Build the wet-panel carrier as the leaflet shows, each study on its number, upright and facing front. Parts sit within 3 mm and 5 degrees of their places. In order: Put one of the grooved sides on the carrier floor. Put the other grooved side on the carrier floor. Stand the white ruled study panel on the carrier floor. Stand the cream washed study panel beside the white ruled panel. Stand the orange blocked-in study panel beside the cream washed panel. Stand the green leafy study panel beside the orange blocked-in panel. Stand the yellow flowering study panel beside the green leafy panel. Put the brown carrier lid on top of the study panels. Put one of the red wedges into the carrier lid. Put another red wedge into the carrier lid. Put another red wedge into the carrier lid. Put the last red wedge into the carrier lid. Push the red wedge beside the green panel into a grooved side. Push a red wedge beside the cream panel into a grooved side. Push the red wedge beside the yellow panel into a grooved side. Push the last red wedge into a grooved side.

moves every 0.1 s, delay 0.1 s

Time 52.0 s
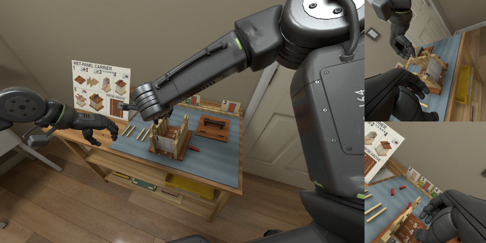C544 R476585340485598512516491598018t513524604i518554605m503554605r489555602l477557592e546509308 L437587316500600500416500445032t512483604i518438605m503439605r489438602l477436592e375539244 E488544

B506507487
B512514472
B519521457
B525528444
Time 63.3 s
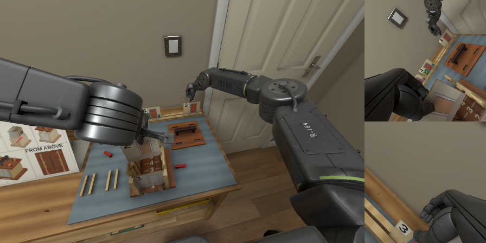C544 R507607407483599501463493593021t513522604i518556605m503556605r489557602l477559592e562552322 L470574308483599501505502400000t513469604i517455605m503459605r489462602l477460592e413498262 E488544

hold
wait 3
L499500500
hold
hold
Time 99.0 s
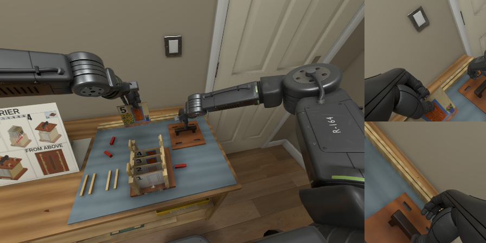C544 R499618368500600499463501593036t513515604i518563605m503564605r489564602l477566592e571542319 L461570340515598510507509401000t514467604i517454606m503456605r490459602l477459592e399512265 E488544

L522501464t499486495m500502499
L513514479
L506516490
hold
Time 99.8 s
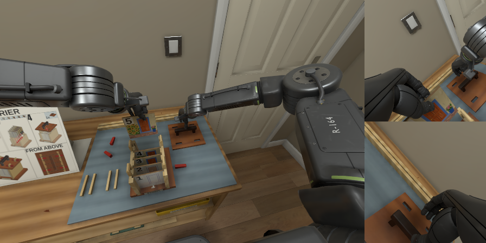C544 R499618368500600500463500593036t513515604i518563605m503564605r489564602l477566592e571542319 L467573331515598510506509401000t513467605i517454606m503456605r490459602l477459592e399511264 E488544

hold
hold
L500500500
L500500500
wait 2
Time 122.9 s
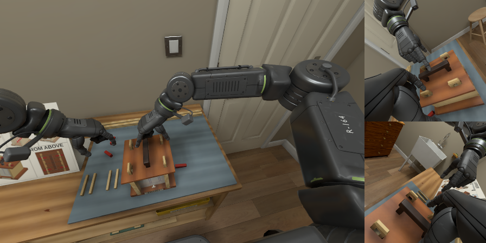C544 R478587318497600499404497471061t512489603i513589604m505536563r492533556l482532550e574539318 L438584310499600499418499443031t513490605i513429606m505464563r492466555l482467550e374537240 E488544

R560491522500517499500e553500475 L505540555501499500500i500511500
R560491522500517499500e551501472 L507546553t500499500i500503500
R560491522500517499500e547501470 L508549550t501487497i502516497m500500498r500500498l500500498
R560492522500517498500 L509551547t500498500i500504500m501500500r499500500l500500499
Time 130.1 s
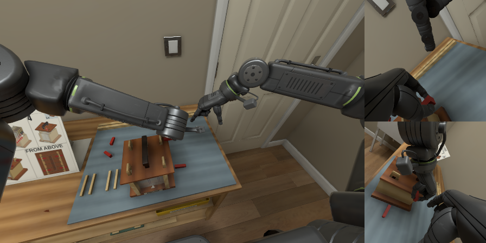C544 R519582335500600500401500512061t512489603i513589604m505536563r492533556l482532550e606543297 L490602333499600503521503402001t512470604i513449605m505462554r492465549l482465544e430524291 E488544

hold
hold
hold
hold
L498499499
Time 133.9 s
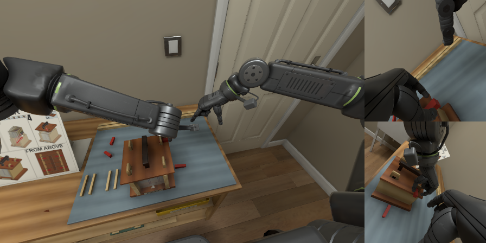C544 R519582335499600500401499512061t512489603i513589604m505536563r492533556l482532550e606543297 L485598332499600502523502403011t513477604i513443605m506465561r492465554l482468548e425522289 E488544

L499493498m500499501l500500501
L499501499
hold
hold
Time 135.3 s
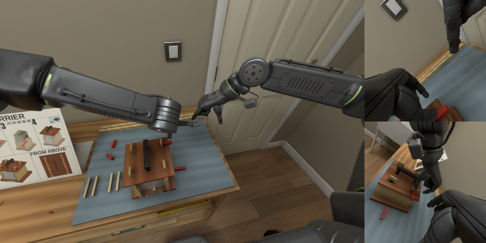C544 R519581335499600500401499512061t512489603i513589604m505536563r492533556l482532550e606541297 L485594332499600502523502403011t513477604i513443605m506464562r492466555l482468549e425517287 E488544

R499468499e499470501 L499468499e499471500
R499470499e499470501 L499470499e500472500
R499472498e499472501 L499472499e500473501
R499472498e499472501 L499472499e500473501
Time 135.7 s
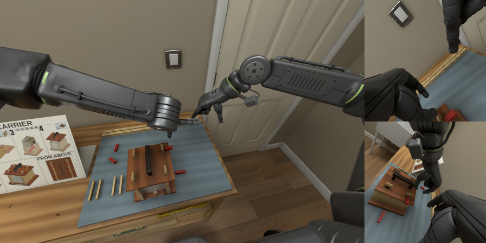C544 R519580335499600500401499512061t512489603i513589604m505536563r492533556l482532550e606540297 L485593332499600502523502403011t513477604i513443605m506464562r492466555l482468549e425517287 E488544

R499471498e499472501 L499471499e500472501
R499470499e499471501 L499471498e500472501
R499470499e499471501 L499470498e501471501
R499469499e499470501 L499469498e500471500
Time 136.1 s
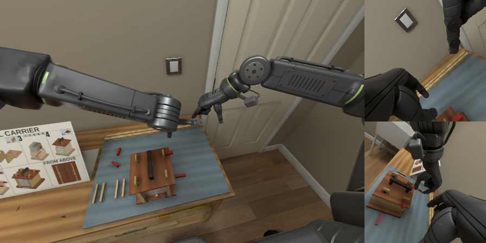C544 R519580335499600500401499512061t512489603i513589604m505536563r492533556l482532550e606542297 L485593332499600502523502403011t513477604i513443605m506464562r492466555l482468549e425518287 E488544

R499470498e499471501 L499470499e500472500
R500472498e499472501 L500472499e500473501
R500472498e499472501 L500472499e501473501
R499471499e499472501 L499472498e500473501
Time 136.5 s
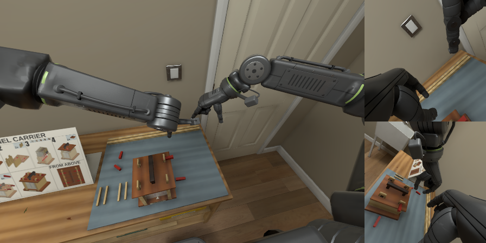C544 R519580335499600500401499512061t512489603i513589604m505536563r492533556l482532550e606542297 L485593332499600502523502403011t513477604i513443605m506464562r492466555l482468549e425518287 E488544

R499471499e499472501 L499471498e500473500
R499473498e499473501 L499473498e500474501
R499477498e500474501 L499477499e501475502
R499483498e500479501 L499483499e502481503
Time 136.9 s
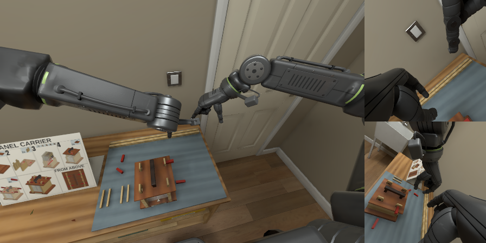C544 R519580335499600500401499512061t512489603i513589604m505536563r492533556l482532550e606542297 L485593332499600502523502403011t513477604i513443605m506464562r492466555l482468549e425518287 E488544

hold
hold
hold
hold
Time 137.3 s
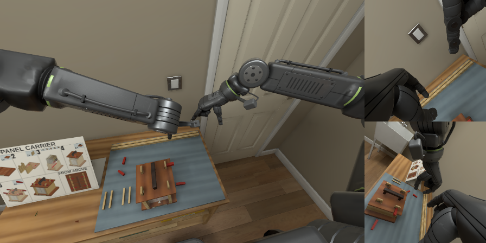C544 R519582335499600500401499512061t512489603i513589604m505536563r492533556l482532550e606542297 L485595332499600502523502403011t513477604i513443605m506464562r492466555l482468549e425519288 E488544

E502502
E518516
E542539
E563559
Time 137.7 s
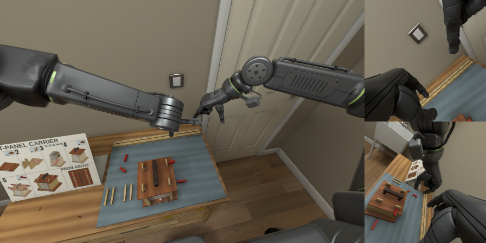C547 R525581334499600500402499518061t512489603i513589604m505536563r492533556l482532550e610541291 L491594333499600502518502402011t513477604i513443605m506464562r492466555l482468549e429518292 E491547

E566562
E548545
hold
hold
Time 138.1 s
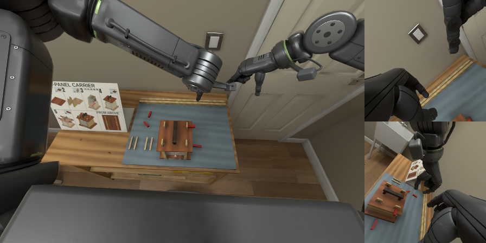C559 R546577329499600500408499538061t512489603i513589604m505536563r492533556l482532550e620538268 L513590335499600502496502400011t513477604i513443605m506464562r492466555l482468549e443515309 E504559

hold
hold
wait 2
R496508498500504501500t500503501i500498501 L493505502500496499500t500502500
R492518498499508502500t500508501i500492501 L487512506501492498500
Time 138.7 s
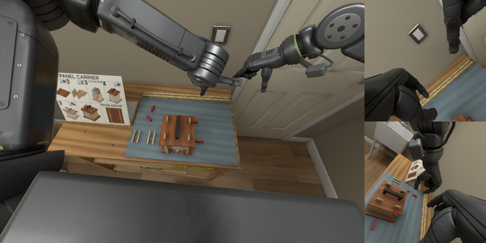C560 R548577328499600500409499540061t512489603i513589604m505536563r492533556l482532550e621537266 L515590335499600503494502400011t513478604i513443605m506464562r492466555l482468549e445514310 E505560

R487535497497515505500t500511501i500489501 L476523512502486497500
R483549496496521507500t500512501i500488501 L468531517502481497500
R480560496495526508500t500512500i500488500 L461539521503477496500e489523510
R478565495495528509500t500511500i500487500 L457543523503475496500e493520508
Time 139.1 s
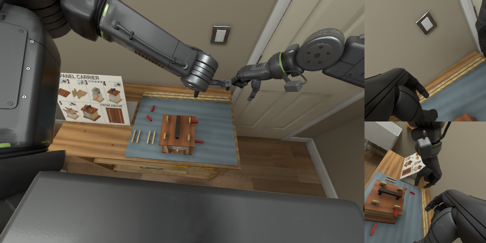C560 R544591327493600497419496559040t512503605i513575605m505536563r492533556l482532550e621542267 L507599340502600504513504401013t513479604i513443605m506464562r492466555l482468549e442520313 E505560

R477567494495528509500t500511500i500489500 L455545524503474495500e495519507
R476568492496529510500t500511500i500488500 L454545525503473495500e496521507
R475568492496529510500t500510500i500495500 L455545525503473495500
R475569492496529511500t500508500i500495500 L455545525504473496500
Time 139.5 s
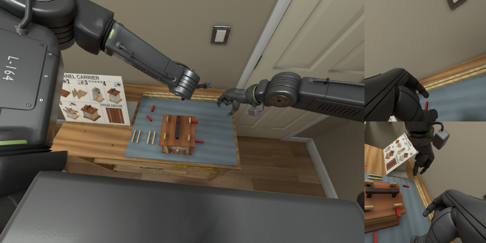C560 R538610326484599495439494579022t512514605i513562605m505536562r492533556l482532550e620547270 L494612347506600508538505408013t513479604i513443605m506464562r492466555l482468549e440525314 E505560

R475569493496529511500t500502499i500494499 L454546525503472496500
R476569494496530510500t501513496i502480495m500500498r500500498l501501498 L454546525504472496500
R476569494495530510500t500502499i500497499m500501500r500500499l501500500e478567506 L455546525503473496500
R476569494495530510500t501514497i502490497m500500499r500501498l500500499e473567503 L455546525504473496500
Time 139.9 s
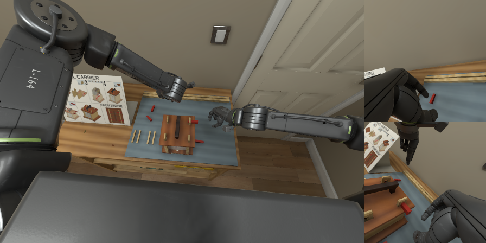C560 R530632324471596496467494594006t513524603i514550603m505536561r492533555l482533549e616565274 L480627356507599514565506424013t513479604i513443605m506464562r492466555l482468549e437536317 E505560

R477569494496530509500t500495502i499509503m500500501r500500501l500500501e470565499 L455546524503473495500
R479568494496528509500i499507502e467563495 L455545524504473495500
R483565495497524507500r500500501e468555492 L455545524504473495500
R487561496498518505500e471547491 L456546524504473496500e495548496
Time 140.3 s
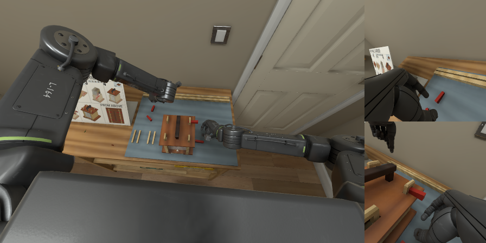C560 R522657322460592502501499600012t513522604i513556605m505536562r492533556l482533550e605589273 L464644365507598520586504450013t513479604i513443605m506464562r492466555l482468549e433552317 E505560

R492552497499511503500e476535492 L457546525503473496500e495553493
R496541497e482525494 L459546523503475496500e499556490
R499526498 L466547519503479496500e506554489
R499513498500501500500 L475547513502485497500e512553487
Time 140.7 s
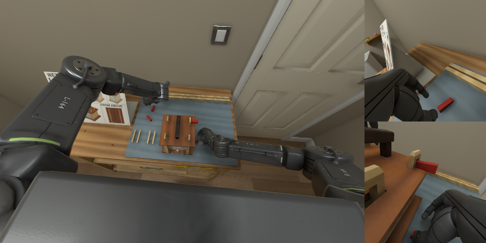C560 R520670322458591505511500599014t513521605i513557605m505536562r492534555l482533550e600598271 L453657372505597524596501473013t513479604i513443605m506464562r492466555l482468549e432564316 E505560

L485542507502491498500
L492535502
L498522500
hold
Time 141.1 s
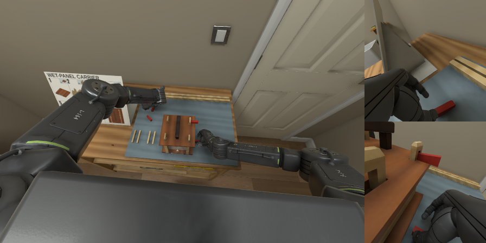C560 R520673322458591505511500599014t513521605i513557605m505536562r492534555l482533550e598600270 L447671375505596526599499484013t513479604i513443605m506464562r492466555l482468549e437581311 E505560

L501503499
hold
hold
hold
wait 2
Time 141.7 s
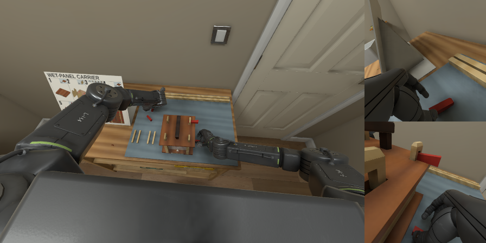C560 R520672322458591505511500599014t513521605i513557605m505536562r492534555l482533550e598600271 L447672375505596526599499484013t513479604i513443605m506464562r492466555l482468549e437582311 E505560

L501498498
hold
hold
L500499499
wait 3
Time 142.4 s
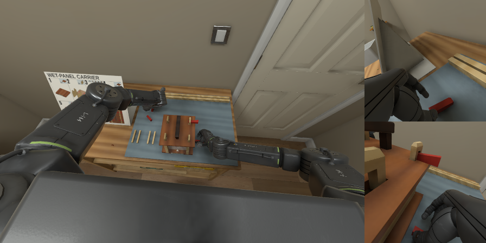C560 R520672322458591505511500599014t513521605i513557605m505536562r492534555l482533550e598600271 L448672375505596526599499484013t513479604i513443605m506464562r492466555l482468549e437581311 E505560

R501508500
R501516500
R501522500
R501523499
R500517499
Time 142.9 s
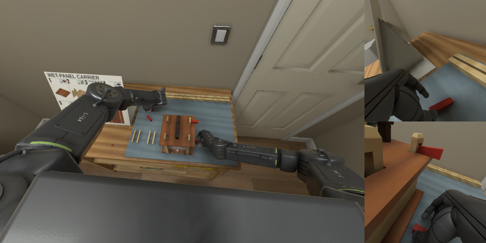C560 R520677322458591505511500599014t513521605i513557605m505536562r492534555l482533550e596602269 L448672375505596526599499484013t513479604i513443605m506464562r492466555l482468549e437581311 E505560

R500509499
hold
Rt500504500i500497500
Rt499506500i500495500
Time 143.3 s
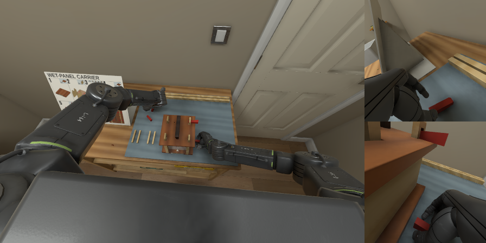C560 R520681322458591505511500599013t513521605i513557605m505536562r492534555l482533550e595603269 L448672375505596526599499484013t513479604i513443605m506464562r492466555l482468549e437581311 E505560

hold
Rt499506500i500495500
Rt499506500i500495500
Rt499506499i501495500
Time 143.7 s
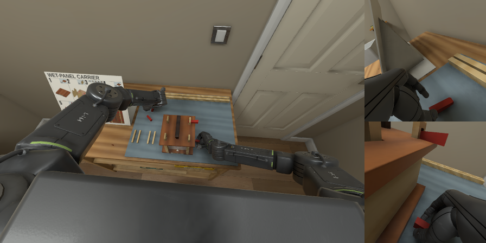C560 R520680322458591505511500599007t514524605i513552606m505536562r492534555l482533550e595603269 L448672375505596526599499484013t513479604i513443605m506464562r492466555l482468549e438582312 E505560

Rt499507499i501494500
Rt499507499i501494500
Rt499505498i500496498
Rt499510497i501492497m500500498r500500498l500500498
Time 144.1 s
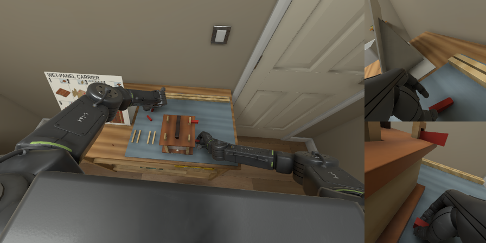C560 R520680322458591505511500599003t514527605i514548607m505536562r492534555l482533550e595603269 L448672375505596526599499484013t513479604i513443605m506464562r492466555l482468549e438582311 E505560

Rm500500497
Rt500511497i502491497r500500497
Rm500500497l501500498
hold
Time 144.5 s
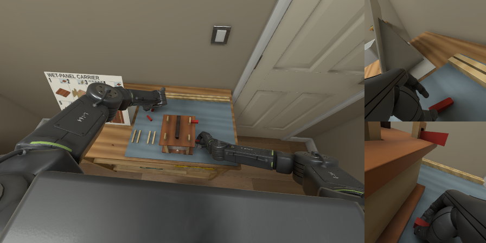C560 R520681322458591505511500599002t514528605i514548606m505537559r492534553l482533548e595603269 L448672375505596526599499484013t513479604i513443605m506464562r492466555l482468549e437581311 E505560

Rm500500497r500500498l501500498
hold
hold
R500491499m500500498r500500498l500500498
R502482499500498500500
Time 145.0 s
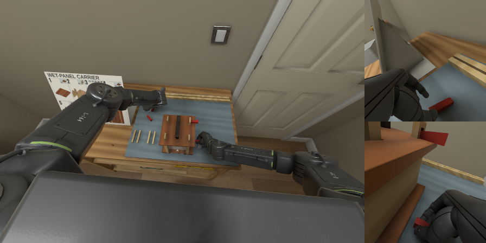C560 R520680322458591505511500599001t514528605i514548606m505537556r492534551l483533546e595603269 L448672375505596526599499484013t513479604i513443605m506464562r492466555l482468549e437581311 E505560

R507472501500492500500t500508498i500492497m500501498r500501498l500501499e518477509
R514468502500484500500t500506498i500494498m500501500e525466513
R522474505500475500500m500500501r499501500e527458516
R527484505500469500500m500500502r499501501l500500501e523455519
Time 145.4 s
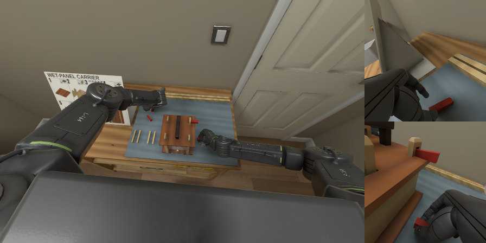C560 R523672323458591501501500600002t514528605i513548606m505537555r492534549l482534545e600598271 L448672375505596526599499484013t513479604i513443605m506464562r492466555l482468549e438581311 E505560

R530492507500465500500t501508498i501493498
R532495507500464500500i501492497
R531496505500464500500t501509498i501491497
R530496501500464500500t501509498i502490497m500500499r500500499l500500499
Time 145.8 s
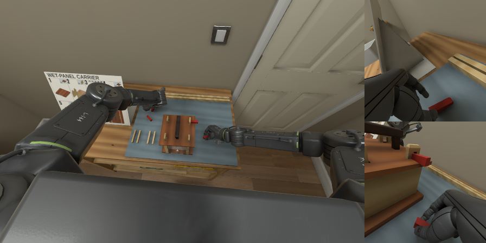C560 R533670324461591483460500592002t514528605i513548606m505537556r491535550l482534546e605580280 L448672375505596526599499484013t513479604i513443605m506464562r492466555l482468549e437581311 E505560

R527497494500464500500t501510497m500500498
R524497487500464500500r500501498
R522498481500464500500l500501499
R519498476500463499500e491489513
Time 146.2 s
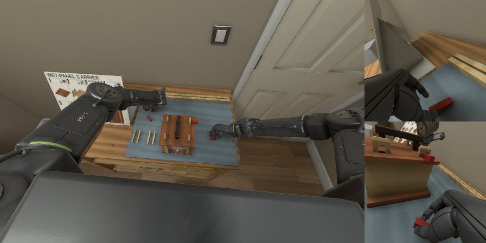C560 R540669322469591472431499573002t514529605i514549606m505537555r491535549l482534545e603572286 L448672375505596526599499484013t513479604i513443605m506464562r492466555l482468549e437581311 E505560

R517499473499463499500e493496508
R516499472499463499500e495501504
R516499472499463499500e496504502
R516499471499463499500e497506501
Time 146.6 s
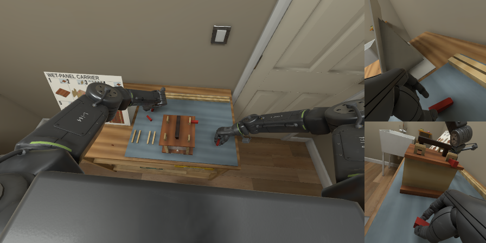C560 R547669313484591461407499535002t514529605i514549606m505537555r491536548l481535544e602570289 L448672375505596526599499484013t513479604i513443605m506464562r492466555l482468549e437581311 E505560

R516499471499463499500e497507500
R515501471500464499500e498510498
R514508473500465499500e495516498
R513517476500469500500e491523498
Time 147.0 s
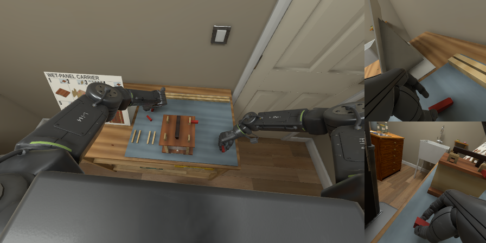C560 R553669304501591458400499496002t514529605i514549606m505537555r491536548l481535544e601572288 L448672375505596526599499484013t513479604i513443605m506464562r492466555l482468549e437581311 E505560

R509525482500478500500t501508498i500491497e487527499
R505527489500487500500t501507498i500492497
R501522495t501506499i501493498m500500501r500499501l501499501
R500516498500498499500m500500502r500499502
